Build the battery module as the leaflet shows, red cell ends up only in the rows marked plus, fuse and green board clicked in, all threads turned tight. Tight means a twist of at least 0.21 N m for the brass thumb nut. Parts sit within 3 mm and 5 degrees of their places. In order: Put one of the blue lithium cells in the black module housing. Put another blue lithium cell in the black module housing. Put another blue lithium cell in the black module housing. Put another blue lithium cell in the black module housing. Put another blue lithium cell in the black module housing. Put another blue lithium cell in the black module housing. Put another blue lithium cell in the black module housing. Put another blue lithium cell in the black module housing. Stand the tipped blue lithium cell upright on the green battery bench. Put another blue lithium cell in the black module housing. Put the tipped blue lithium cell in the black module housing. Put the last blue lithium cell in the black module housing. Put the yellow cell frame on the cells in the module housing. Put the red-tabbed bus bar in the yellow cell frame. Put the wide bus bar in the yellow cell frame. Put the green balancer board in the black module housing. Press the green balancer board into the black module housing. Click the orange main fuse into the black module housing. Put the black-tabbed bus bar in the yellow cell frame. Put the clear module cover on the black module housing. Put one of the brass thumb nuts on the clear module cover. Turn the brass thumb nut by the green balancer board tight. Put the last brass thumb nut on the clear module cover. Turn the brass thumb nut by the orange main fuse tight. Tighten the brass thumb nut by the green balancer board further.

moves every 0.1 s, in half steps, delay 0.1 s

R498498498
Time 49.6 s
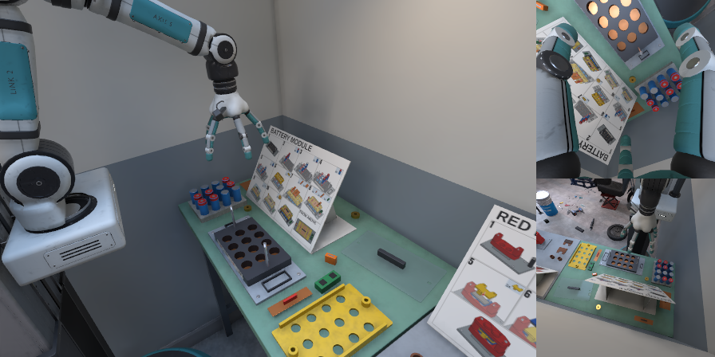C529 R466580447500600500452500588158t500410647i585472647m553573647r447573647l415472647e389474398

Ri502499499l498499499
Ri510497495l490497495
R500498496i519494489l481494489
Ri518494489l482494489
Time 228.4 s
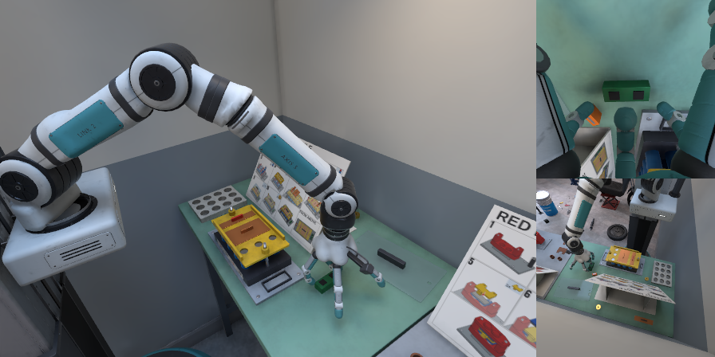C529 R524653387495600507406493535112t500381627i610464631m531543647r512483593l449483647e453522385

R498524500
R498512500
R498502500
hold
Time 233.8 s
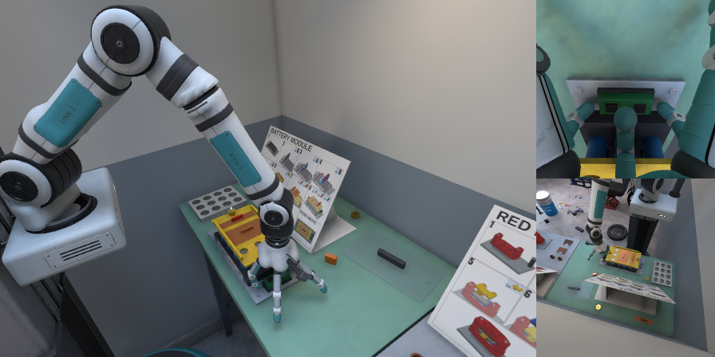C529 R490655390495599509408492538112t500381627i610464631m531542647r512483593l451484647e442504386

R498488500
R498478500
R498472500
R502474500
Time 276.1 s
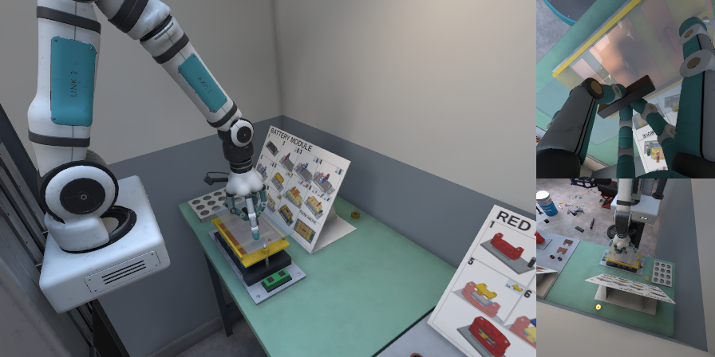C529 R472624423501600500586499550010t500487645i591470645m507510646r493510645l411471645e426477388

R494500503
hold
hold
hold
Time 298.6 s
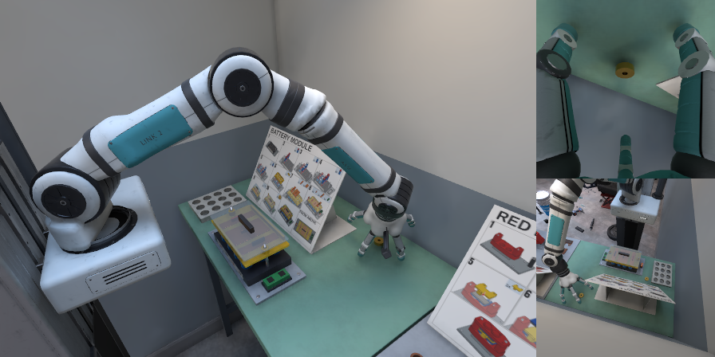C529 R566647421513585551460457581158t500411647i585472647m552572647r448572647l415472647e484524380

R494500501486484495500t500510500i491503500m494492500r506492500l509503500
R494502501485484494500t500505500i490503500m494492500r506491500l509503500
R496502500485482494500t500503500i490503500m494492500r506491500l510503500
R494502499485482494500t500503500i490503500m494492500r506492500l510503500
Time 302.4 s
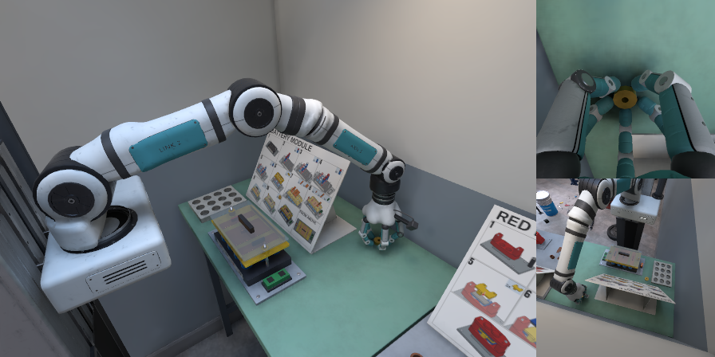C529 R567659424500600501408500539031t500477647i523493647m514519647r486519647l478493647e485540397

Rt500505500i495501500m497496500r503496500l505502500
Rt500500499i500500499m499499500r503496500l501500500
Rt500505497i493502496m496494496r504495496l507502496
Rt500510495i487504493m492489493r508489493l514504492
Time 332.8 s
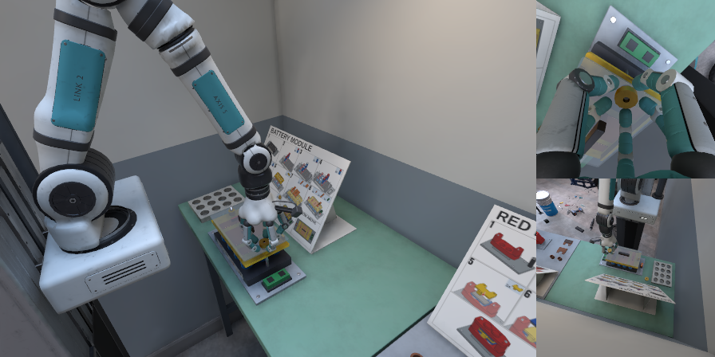C529 R483631402500600500402500481037t500473647i526492646m516522647r484522646l474491647e437480383

R498498498500510500500t500505500i496501500m497495500r503497500l505502500
R498498498500512500500t500505500m497495500r503496500
R498498496500510500500t500505500i496501500m496495500r503496500l505502500
R498498496500510500500i496501500m496495500r503496500l505502500
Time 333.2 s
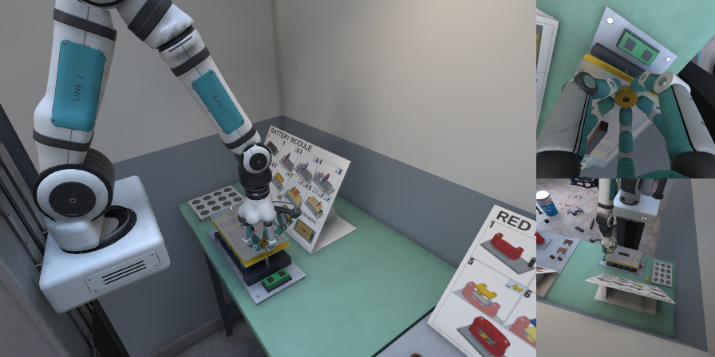C529 R483631402500600500401500489028t500478647i522493646m513517647r487518646l479493647e437480383

R498500498500518500500t500500499i496501500m499499499r503496500l505502500
R498500498500550500500t500503499i499500500m498497498r501499499l502501499
R498500498500584500500t500508496i493502496m494492495r504494496l508502495
R498500498500600500500t500513495i487505493m489487492r507489493l514504492
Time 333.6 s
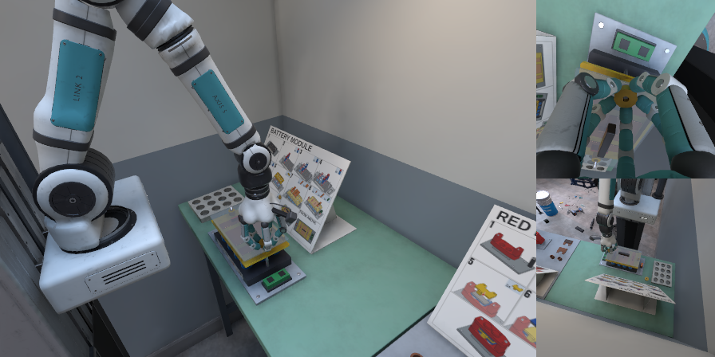C529 R483631402500600500401500515026t500478647i521493647m513516647r488517647l480494648e437479383

R498500498500602500500t500515493i484506491m487484490r509486491l518505490
R498498498500604500500t500514493
R498498498500604500500m488485490
R498498498500604500500
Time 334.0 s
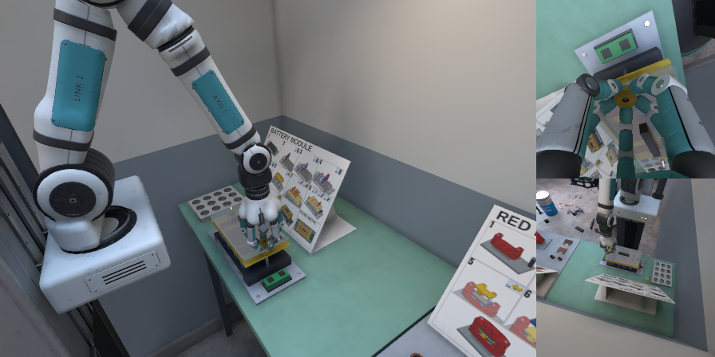C529 R483631402500600500448500585024t500480647i520494646m511516647r489516646l481494647e437480383

R498498498500604500500
R498498498500604500500
R498498498502604500500
R496498498502604500500
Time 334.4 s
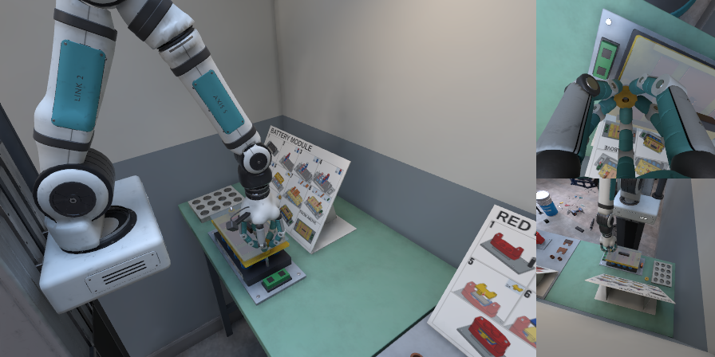C529 R483632402500600500522500598024t500480647i520494646m511516647r489516646l481494647e437480383

R496498498500604500500
R498498498500604502500
R498498498500604500500
R496498498500604500500
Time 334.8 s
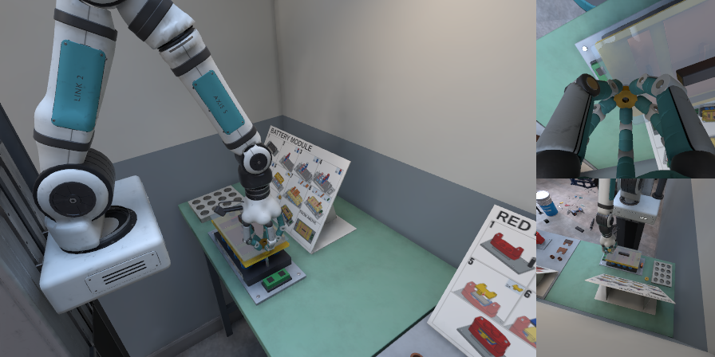C529 R483632402500600500579500562024t500480647i520494646m511516647r489517646l481494647e437480383

R496498498500602500500i485503492m489484489r508486491
R498498498500604500500
R498498498500604500500
R496498498502604500500
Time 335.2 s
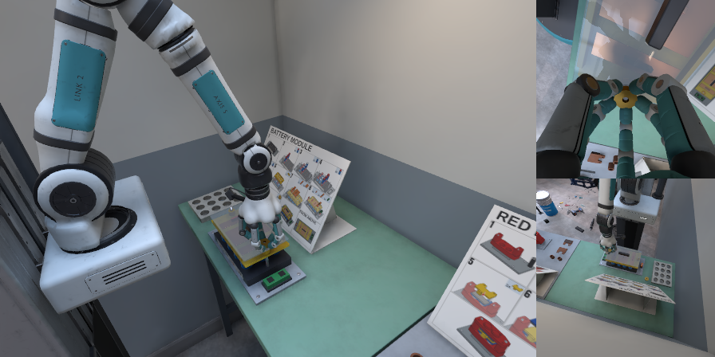C529 R483632402500600500599500489024t500480647i519494646m511516647r489517646l481494647e437480383

R496498498502604500500
R498498500500604500500
R498498500500604500500
R498498500500604500500
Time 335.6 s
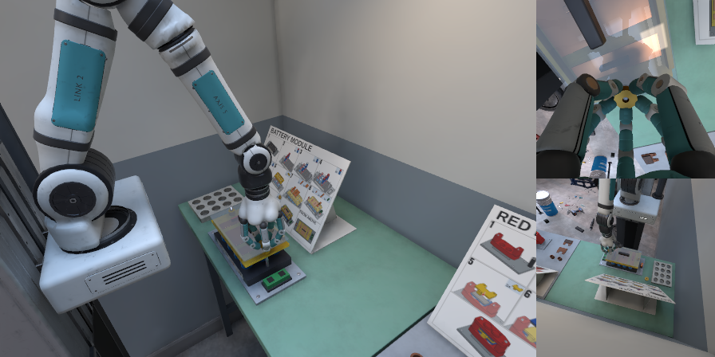C529 R483632402500600500564500423024t500480647i519494646m512516647r489517646l481494647e437480383

R498498498500604500500
R498498498500604500500
R498498500500604500500l516506491
R498498500500602500500
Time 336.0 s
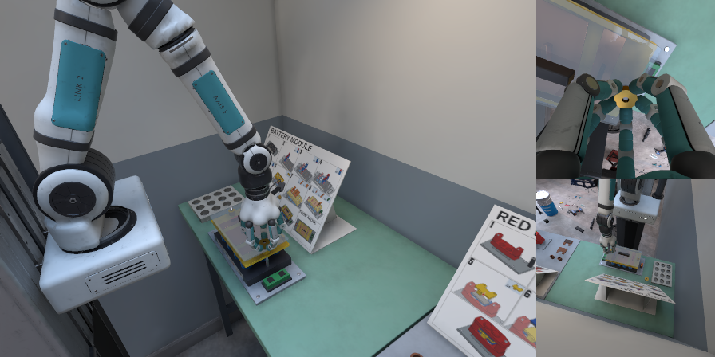C529 R483632402500600500482500402024t500480647i520494646m512516647r489516646l481494646e437480383

R498498498500602500500
R498498498500604500500
R498498498500598500500
R498498498500562500500
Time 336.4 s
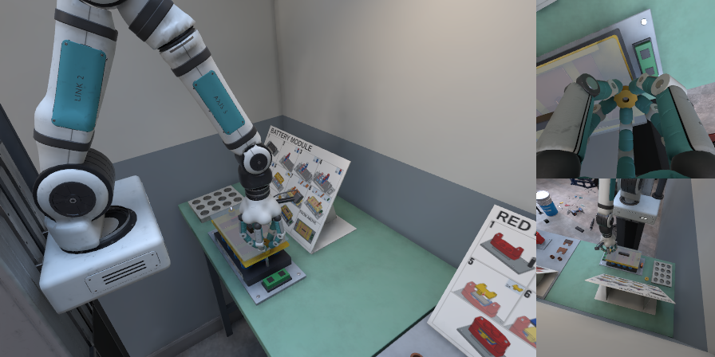C529 R483632402500600500425500434024t500480647i519494646m512516647r489516646l481494647e437480383

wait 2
Rr507486492
Rt500510495i489503494m491488492r505489494l513504493
R498496498t500503498i496501498m497496498r502496498l504501498
Rt500499500i501500500m500501500r500501500l499500500
R500494498
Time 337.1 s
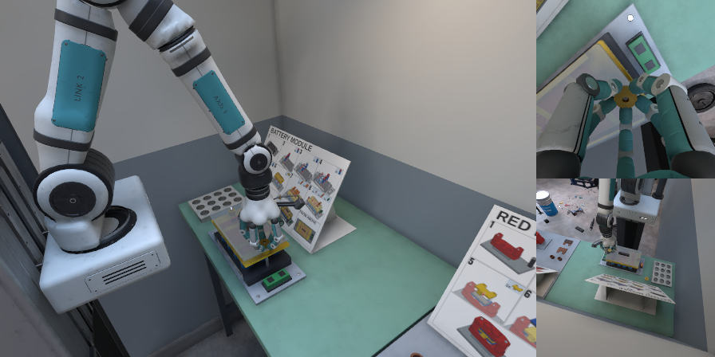C529 R483632402500600500414500449024t500479647i520493646m512516647r489516646l481494647e437480383

R500492498m500501500r500501500
R498478498t500500499i500500499m500500499r499500499l500500499
R498462502500498500500t500497499i502499499m502502499r498502499l498499499
R496456522502484500500t500494500i506498500m504506499r496505500l494498500
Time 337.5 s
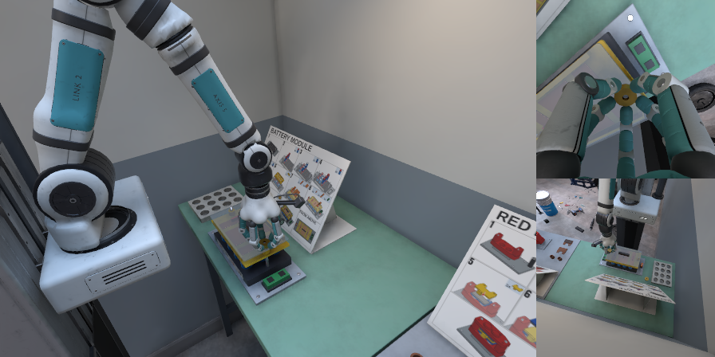C529 R483630402500600500414500449027t500478647i521493646m513517648r488518646l479494647e435479383

R493462544502468500500m504505500r497504501
R491476567502452500500t500497500i503499501m502503500
R491490586502442502500
R490502593504436502500
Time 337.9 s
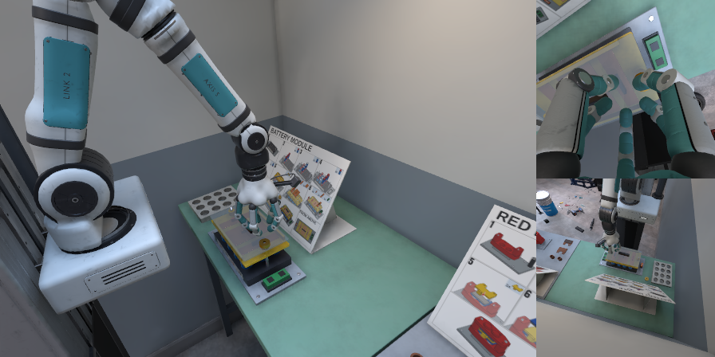C529 R481622413500600501432500427038t500472647i526492646m516522647r485522646l474492647e429477385

R488508593504434500500r499500500
R488510593504434500500
R488510593506434501500
R488512591506434501500
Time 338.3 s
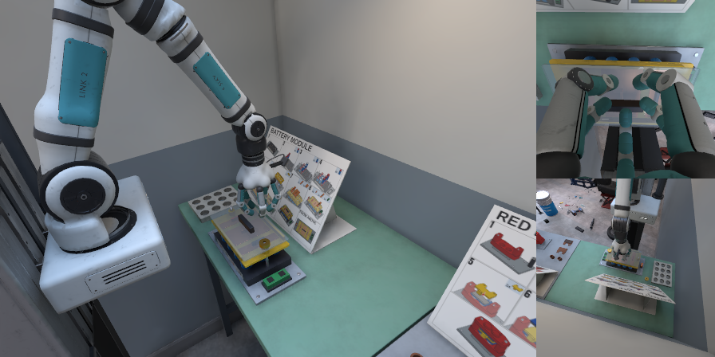C529 R479623432498600501468501405039t500472647i526492647m516522647r484522647l474492647e432480392

R486514591506436501500
R487518589506436501500
R487520587506434499500
R485524583506434499500
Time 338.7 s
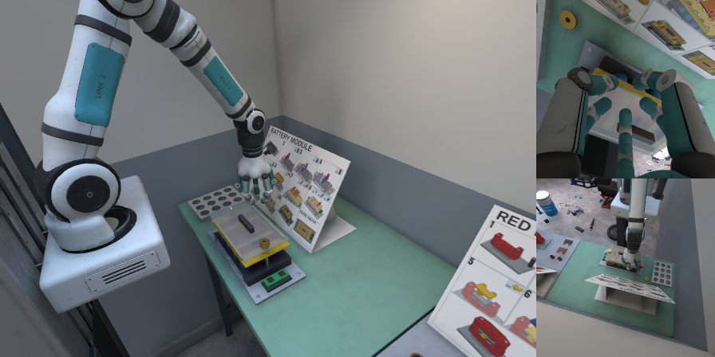C529 R477627454497600503523504403039t500472647i526492647m516522647r484522647l474492647e436486406

R482532577506436499500
R477544568506436499500
R470554559506436497500
R460564552508436497500
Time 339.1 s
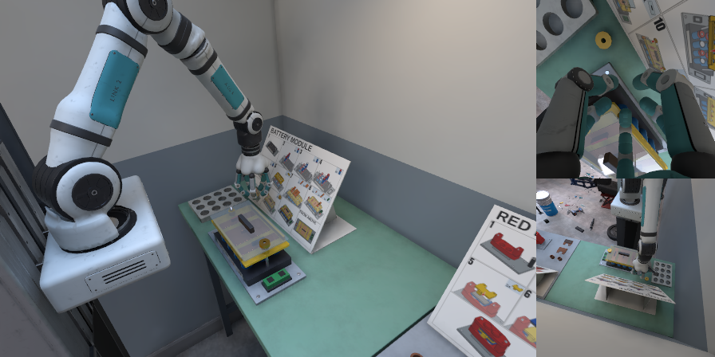C529 R473636471496600505566506425039t500472647i526492647m516522647r484522647l474492647e438495418

R455570546508440497500
R460560534506454499500
R471542523504468498500
R485518510504484498500
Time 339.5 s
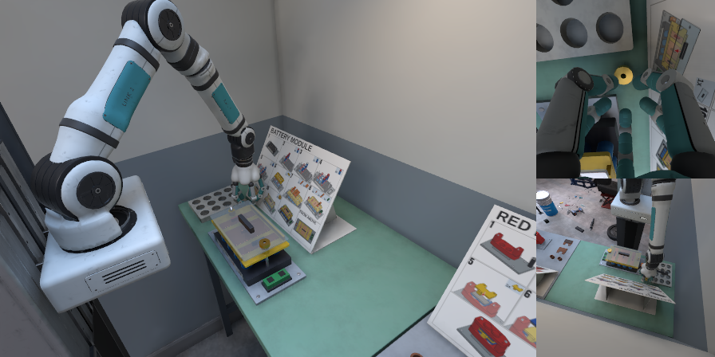C529 R464650481495600507590507456039t500472647i526492647m516522647r484522647l474492647e438503428

R494504499
hold
R500498498500500500500
hold
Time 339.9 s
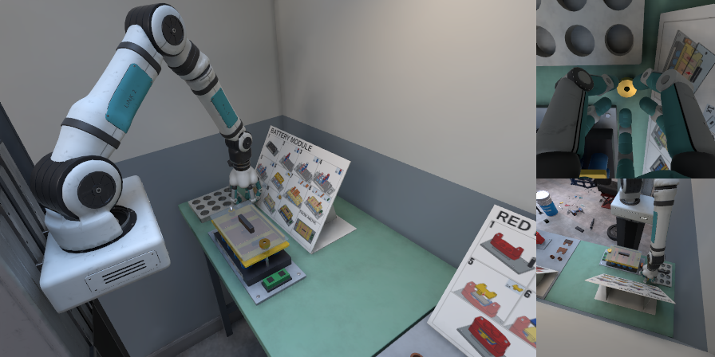C529 R463651482496600508592507461039t500472647i526492647m516522647r484522647l474492647e438503428

hold
R498506496492506495500
R498516496485510492500
R498520498489508493500
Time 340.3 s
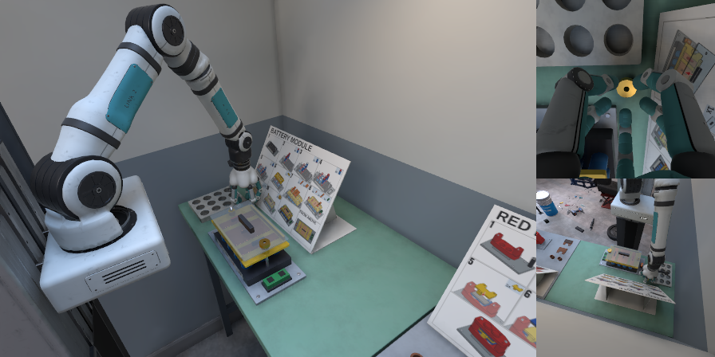C529 R463652482498600504591504458039t500472647i526492647m516522647r484522647l474492647e437505431

R500518500
R500516496
R500514496
R500512498
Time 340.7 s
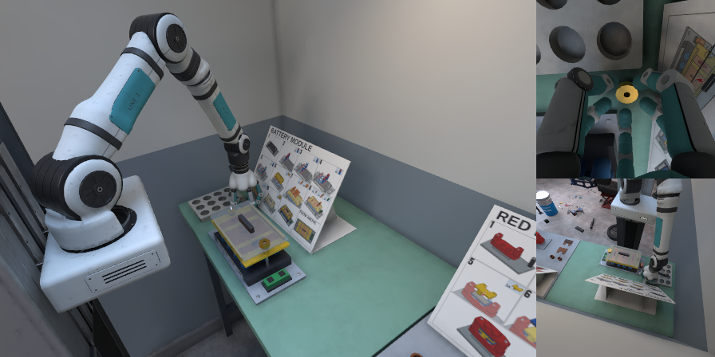C529 R463657482500600500590500456039t500472647i526492647m516522647r484522647l474492647e437508433

R498508498
R498504498
hold
hold
